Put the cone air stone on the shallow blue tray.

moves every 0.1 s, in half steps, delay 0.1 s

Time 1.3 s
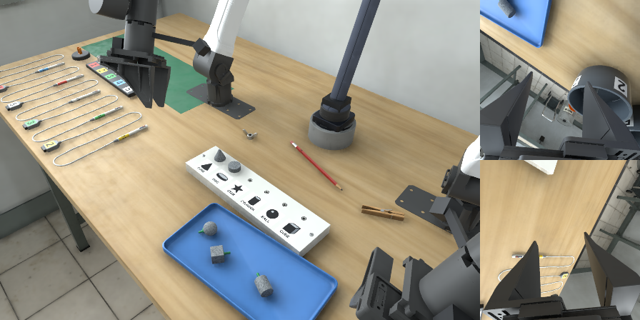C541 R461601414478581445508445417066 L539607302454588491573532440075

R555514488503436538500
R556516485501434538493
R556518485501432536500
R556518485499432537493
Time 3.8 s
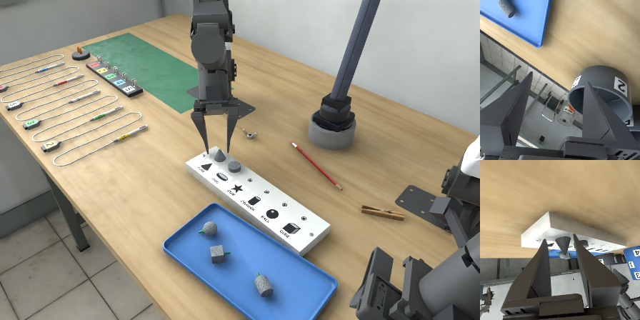C541 R494620401505571430600502509038 L539607302454588491573532440075

R503508483
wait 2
R509492470
R511484459
R513488459
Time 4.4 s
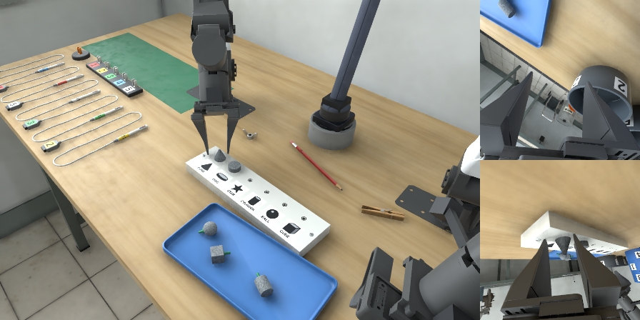C541 R494620400504573432600503509038 L539607302454588491573532440075

R510498468
R509502472
R509504472
R509506472
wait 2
R512494465
R515486461
R515490459
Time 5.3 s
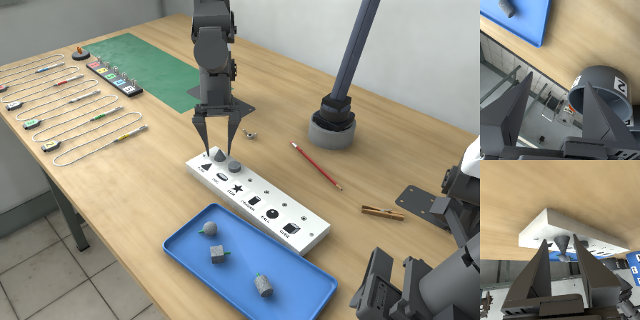C541 R494620399503575434600504509038 L539607302454588491573532440075

R515496461
R515500461
R515504461
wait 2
R518488454
R519480450
R521486449
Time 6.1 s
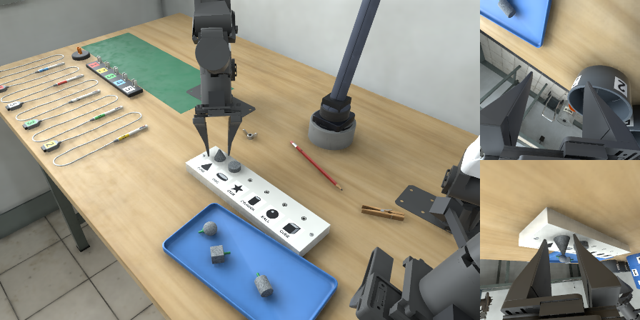C541 R494620399502577436599505509038 L539607302454588491573532440075

R521496451
R521500451
R521500451
R521500451
R521500449478500490500
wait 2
R510490480
R503480504
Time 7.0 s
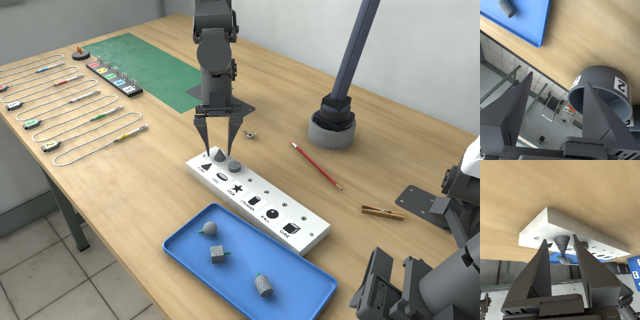C541 R494621399502577436599505509038 L539607302454588491573532440075

R501472504
R502466489
R503470483
R502476487
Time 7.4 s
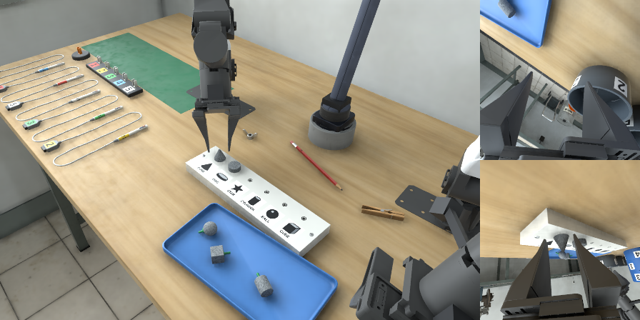C541 R494618401504573431600503508038 L539607302454588491573532440075

hold
hold
R504492489
R507496484
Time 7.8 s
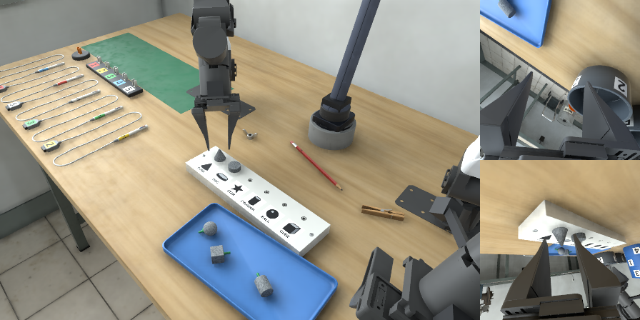C541 R495616400504572430600502509038 L539607302454588491573532440075

R505506485
R502514489
R501522494
R500528500
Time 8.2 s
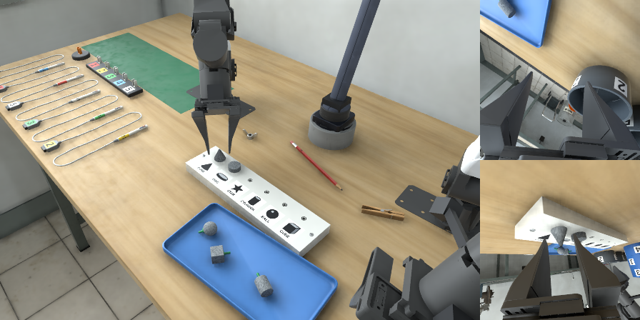C541 R495618397505570429600502509038 L539607302454588491573532440075

R501522504
hold
hold
R500508502502500500497
hold
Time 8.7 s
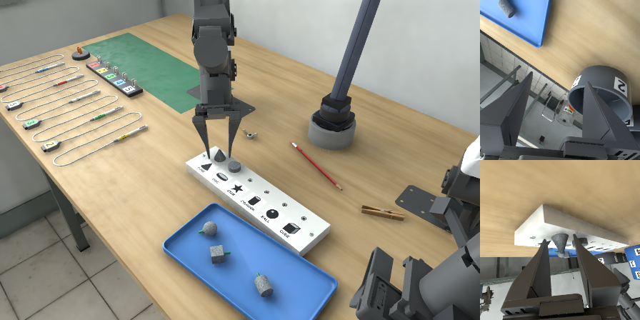C541 R495620398505570429600502509038 L539607302454588491573532440075

hold
R500508502502500500497
hold
R502508502502498500497
